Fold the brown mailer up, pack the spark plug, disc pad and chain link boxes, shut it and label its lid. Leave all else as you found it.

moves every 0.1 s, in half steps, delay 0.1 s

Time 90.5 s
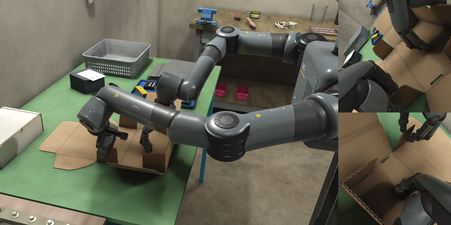C529 R503660483543590498410543504091t517491623i528598625m506599625r483599621e558588556 L457658467483598504482500402011t516468624i524442625m506440625r486437621e536599406

Rt501517503 L494510500t500495500i499506499m500505500r500504500
Rt501517503 L494508500t500495500m500505500r500504500
Lt501500500i500501500m500505500r500505500
Rt501515502 Lt501492497i500505498m500501499r501509500
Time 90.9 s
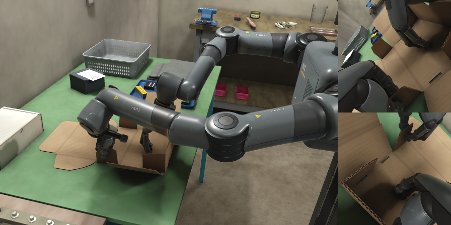C529 R503660483543590498410543504088t517494624i528598625m506599625r483599621e558589556 L457659467483598504482500402002t516464624i524447625m506446625r486442621e536599406

Rt501515502 L496504502500500502500t502483494i499510496m500503498r501509500
L502500498501500514500t503476490i499513494m500504496e514496451
L510494495504500528500t503478491r500504498
L517492493507500537500t503478491i499514494m500505497r500506497
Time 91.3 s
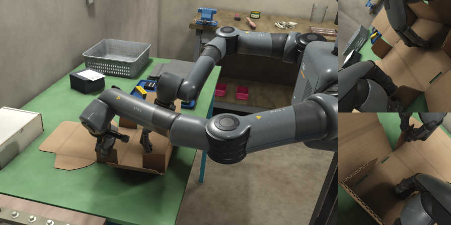C529 R503660483543590497410543504087t517495624i528598625m506599625r483599621e558589556 L457659467478597504482500402000t516462623i524448625m506447624r487448622e537599402

L520492495507500539500m500505498
Rt500513502 L520494495507500537500r500504498e537488426
L522498496507500537500m500504499
L524500496507500537500
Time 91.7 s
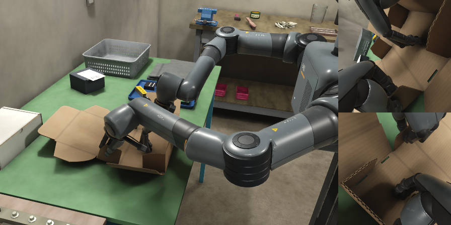C529 R503660483543590498410543504086t517496624i528598625m506599625r483599621e558589556 L461656466452587509482500402000t516462623i524448625m506448623r487449621e544598384

Rt500512502 L524500496507500537500
L524504498507500537500
L526506500507500537500
L528508500507500537500
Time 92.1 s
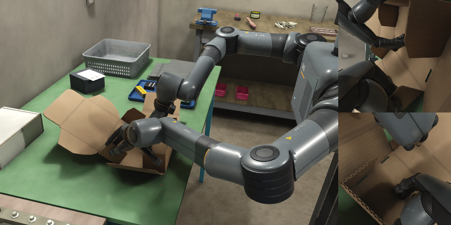C529 R503660483543590498410543504087t517496624i528598625m506599625r483599621e558589556 L465655466429570513482500402000t516462623i524448625m506448624r487449621e552599373

L526510498507500537500
Rt501511502 L523512494504500526500
L521512493503500514500
L512510497502498506500
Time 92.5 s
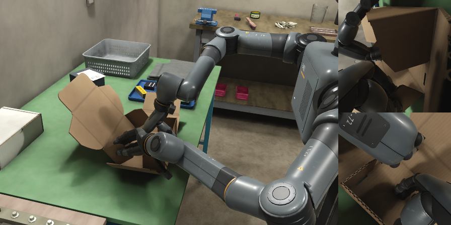C529 R503660483543590498410543504087t516496624i528598625m506599625r483599621e558589556 L471655466415549516481500402000t516462623i524448625m506448624r487449621e563616369

hold
hold
L510512495
L523516492500498498500t504480492m500502499
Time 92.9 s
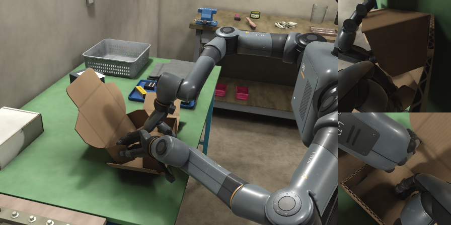C529 R503661483543590498410543504087t517495624i528598625m506599625r483599621e558589556 L473655465413546516482500402000t516463623i524448624m506448624r487449621e567621368

Rt501511502 L525520492i499512495
L519520493t505481493
L516522495
Rm500501500 L514524495t505482493i499511495m500502499
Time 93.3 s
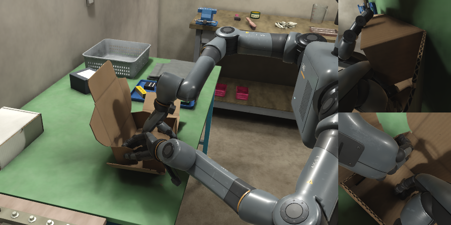C529 R503661483543590498410543504087t517495624i528598625m506599625r483599621e558589556 L477657465412545516482500402000t515463623i524449625m506447624r487448621e571623367

L511524493
L509524493500498498500
Rt501510503 Lt506481493
L502522494t504482493i499510496m500503498r500503499
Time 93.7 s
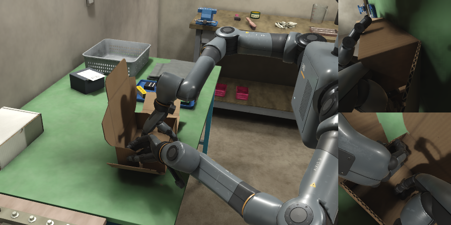C529 R503661483543590497410543503087t517495624i528598625m506599624r483599621e558589556 L480659464413546516482500402000t515463623i524449624m506448624r487448621e573624366

L501522492
Rt501515503m500500501
Rt501508502i500498500m500499501r500498500
R496518504t500508502i500496501m500498501r501494500
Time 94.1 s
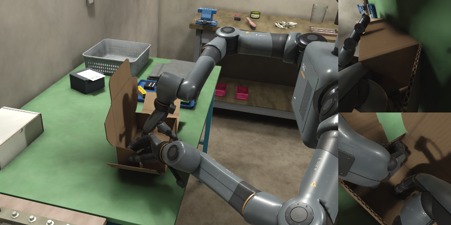C529 R503660483543590497410544503091t517492623i528599624m506600624r483599621e558589556 L480659464413547515483500402000t515463623i524449625m506448623r487448621e573624366

R500514502i500495501m500497501
R504502502t500506502i500498501e500490502
R508464505t500505501m500499500
R508420507t500502501i500501500m500501500
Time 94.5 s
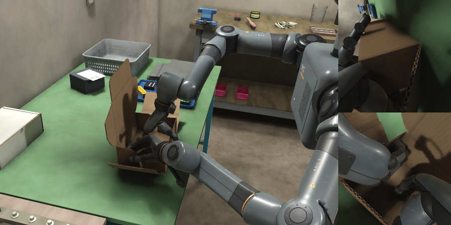C529 R505658483545590498411545504084t517495624i528595626m506597625r483593621e559586557 L480659464413548516482500402000t515463623i524449625m506448623r487448621e573624366

R507398517t500499499i500504499m500502499r499506500 L500520494
R508402527
R505420538502490504500e522454534
R501440546501480510500m500501500e527466542
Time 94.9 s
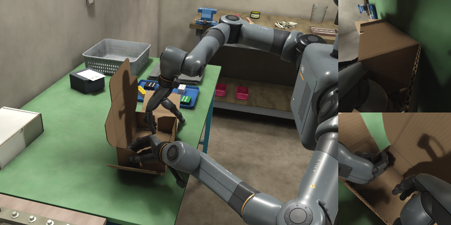C529 R506639488544590498410544503087t517495624i528598625m506598624r483598621e561579561 L480659464414548516482500402000t515463623i524449625m506448623r487448621e573624366

R498466550501474514500e531484546
R496490552501470516500
R494498550501468516500
R495500548501470516500
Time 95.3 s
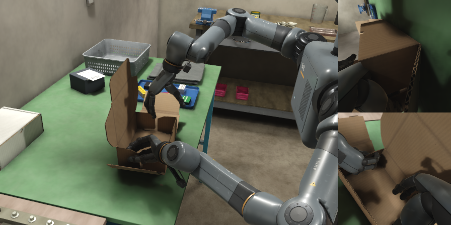C529 R506632499532594507407533484088t517495623i528599625m506599624r483599621e568574572 L480659464414548516482500402000t515463623i524449625m506448623r487448621e573623366

R495500548501470518500
R494500550501468518500
R496502550501468518500
R496502550501470518500
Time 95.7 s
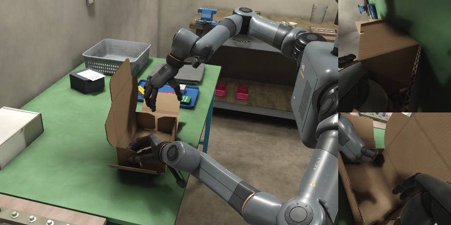C529 R504632512514598514411518459088t517495623i528599625m506599624r483599621e580576584 L480659464414548516482500402000t515463623i524449625m506448623r487448621e573623366

R494500550501470516500
R494500550501470516500
R496500550501468518500e550494530
R496500552501468518500
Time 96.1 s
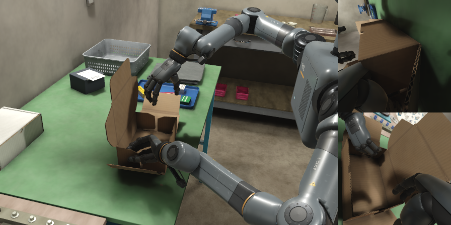C529 R503632522499599515419508442088t517495623i528599625m506599624r483599621e587576589 L480659464414548516482500402000t515463623i524449625m506448623r487448621e573623366

R496502552499470516500
R494502552499470516500
R494502552501468518500
R494500552503468518500
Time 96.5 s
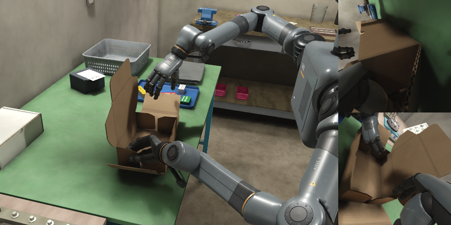C529 R502632535480597512438497422088t517495623i528599625m506599624r483599621e600575596 L480659464414548516482500402000t515463623i524449625m506448623r487448621e573623366

R494500552501470518500
R494500552501470518500
R496502552501468518500
R494502554501468518500
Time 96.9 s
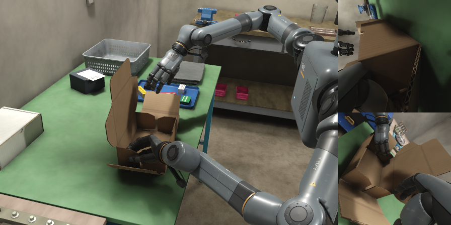C529 R501632545466594507456490411088t517495623i528599625m506599624r483599621e606575597 L480659464414548516482500402000t515463623i524449625m506448623r487448621e573623366

R494504556501468518500
R498510560501470518500
R505524573497480520500
R510542579493488518500e526516506
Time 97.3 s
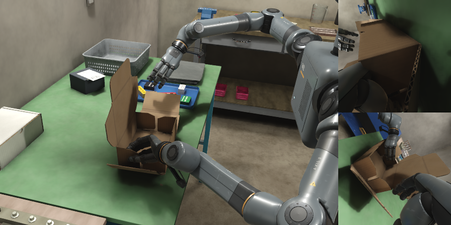C529 R500633558452588497478485404088t517495623i528599625m506599624r483599621e610578599 L480659464414548516482500402000t515463623i524449625m506448623r487448621e573623366

R510568563491496513500
R503580538491500509500
R501556516494500504500
hold
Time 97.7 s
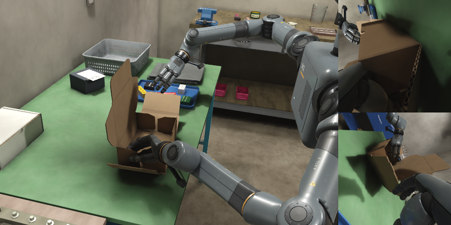C529 R502647570444582489482476405088t517495623i528599625m506599624r483599621e613584600 L480659464414548516482500402000t515463623i524449625m506448623r487448621e573623366

R498502496
hold
hold
hold
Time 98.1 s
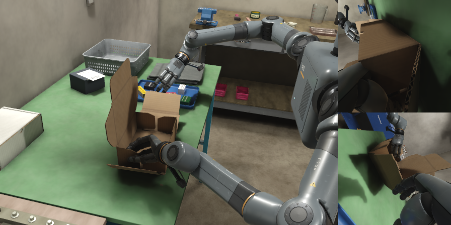C529 R501647570444582489483476405088t517495623i528599625m506599624r483599621e613586600 L480659464414548516482500402000t515463623i524449625m506448623r487448621e573623366

hold
R496500498
hold
hold
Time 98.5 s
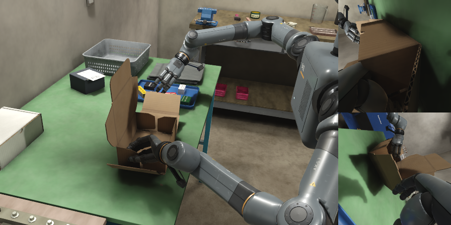C529 R501647570444582489483476405088t517495623i528599625m506599624r483599621e613586600 L480659464414548516482500402000t515463623i524449625m506448623r487448621e573624366

hold
R490512473498498500500t500507500i499494500m500494500r500495500
R484518447496498502500t500512500i499488500m500488500r501489500
R482504439494500502500t500513500i499488500m500488500r501489500
R486484441490500501500t500512500i499488500m500488500r501489500
